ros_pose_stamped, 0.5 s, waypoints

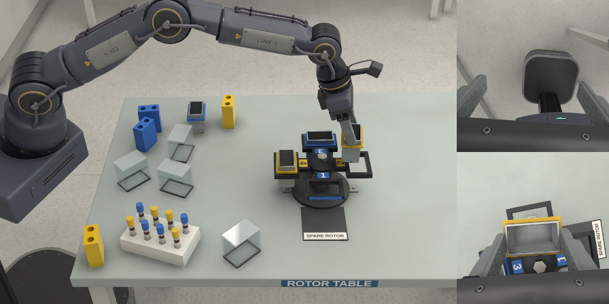R 337 -823 182, 9 -30 -95, -95 -31 1, 63. L 434 186 362, 0 0 -100, 0 -100 0, 110. Base. Camera -719 -1106 1015, 67 38 -64, 45 -89 -5
right_pose: {position: {x: 0.3375, y: -0.8233, z: 0.1819}, orientation: {x: 0.800, y: -0.579, z: 0.127, w: 0.096}}
right_gripper: {position: 0.0634}
left_pose: {position: {x: 0.4340, y: 0.1857, z: 0.3623}, orientation: {x: -1.000, y: 0.000, z: 0.001, w: 0.000}}
left_gripper: {position: 0.1100}
base: {forward: 0.0000, left: 0.0000, turn_left: 0.000}

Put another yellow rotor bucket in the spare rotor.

right_pose: {position: {x: 0.3479, y: -0.8397, z: 0.1698}, orientation: {x: 0.829, y: -0.535, z: 0.136, w: 0.090}}
right_gripper: {position: 0.0524}
left_pose: {position: {x: 0.4340, y: 0.1855, z: 0.3623}, orientation: {x: -1.000, y: 0.000, z: 0.001, w: 0.000}}
base: {forward: 0.0001, left: -0.0001, turn_left: 0.000}
